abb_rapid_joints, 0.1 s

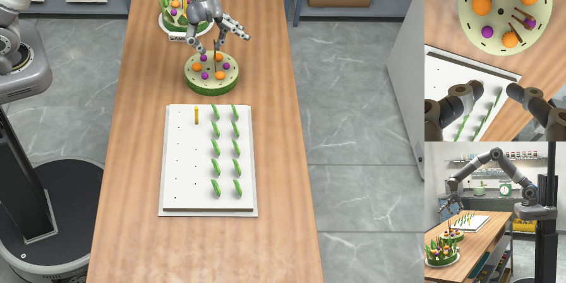R joints 7 33 0 91 -31 59 -10, 669 -129 214, 7 -21 -97, 99 -5 9, 28, tips 0 -27 176, 30 125 157, 0 24 178, -30 123 159. Torso joints 868. Base. Camera 183 -1234 1293, 25 55 -80, 92 -40 1
MoveAbsJ [7.2,33.5,0.5,91.1,-31.1,59.2,-10.0], vmax, fine, tool0;
g_MoveTo 27.8;
Set_thumb [0.0,-26.9,175.5];
Set_index [30.3,124.5,156.8];
Set_middle [0.0,24.1,178.1];
Set_ring [-30.3,122.7,158.8];
Set_torso [867.9];
Set_base [0.0,0.0,0.0];

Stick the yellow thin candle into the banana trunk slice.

MoveAbsJ [12.7,30.3,2.4,96.3,-30.2,54.6,-20.1], vmax, fine, tool0;
g_MoveTo 27.7;
Set_thumb [0.0,-27.2,175.5];
Set_index [30.3,124.6,156.7];
Set_middle [0.0,24.3,178.0];
Set_ring [-30.3,124.8,156.8];
